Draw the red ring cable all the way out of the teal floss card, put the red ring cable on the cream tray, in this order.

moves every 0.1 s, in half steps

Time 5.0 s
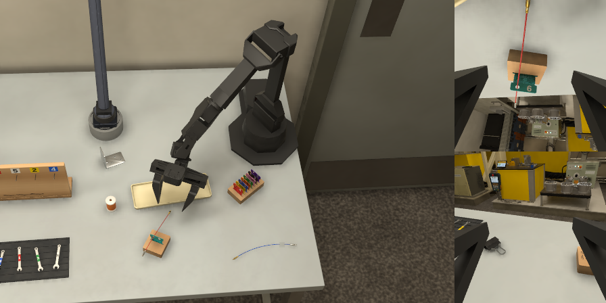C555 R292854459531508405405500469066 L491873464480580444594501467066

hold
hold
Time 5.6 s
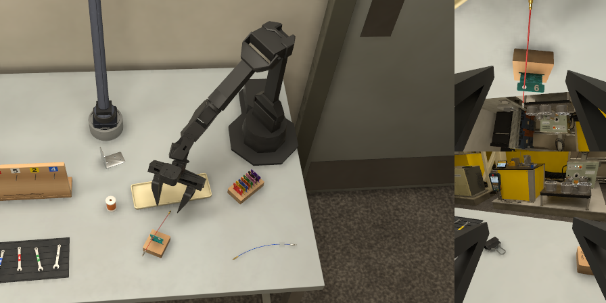C555 R292854459531508405405500469066 L489874464479579443593498464052

L475522468493506502484
L473528461493506502500
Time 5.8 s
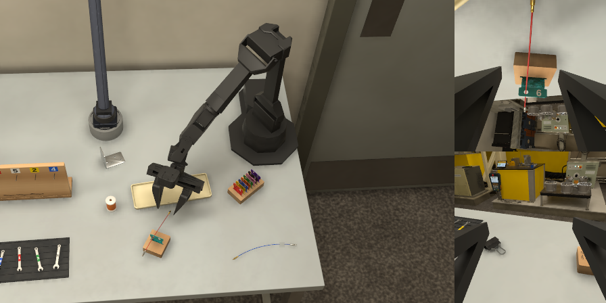C555 R292854459531508405405500469066 L488876463478579443593498462040

L474530458493504502488
L478526459
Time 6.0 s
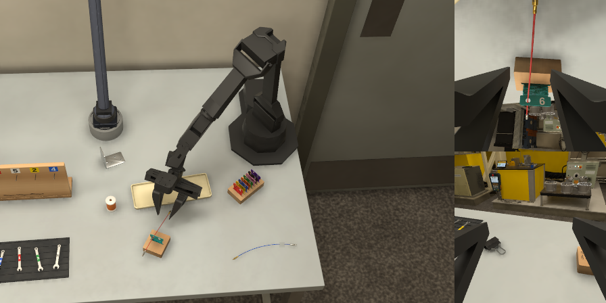C555 R292854459531508405405500469066 L487879461478579442592497461032

L480518464493502502500
L485510470
